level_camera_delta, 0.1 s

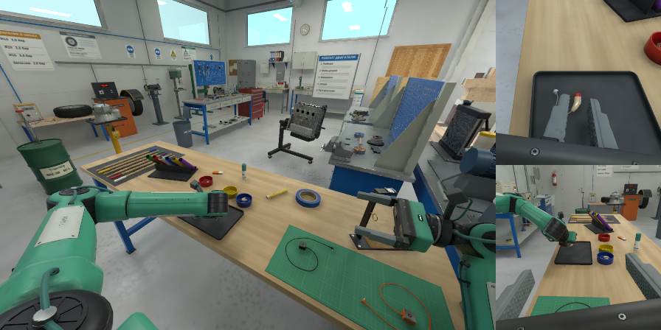R 290 317 347, -87 7 48, 47 -17 87, 110. L -221 505 579, -58 58 57, 70 -1 71, 22. Camera 545, 0 47 89, 100 0 0

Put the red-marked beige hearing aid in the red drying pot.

R500500500500500500500 L487508514500500500500
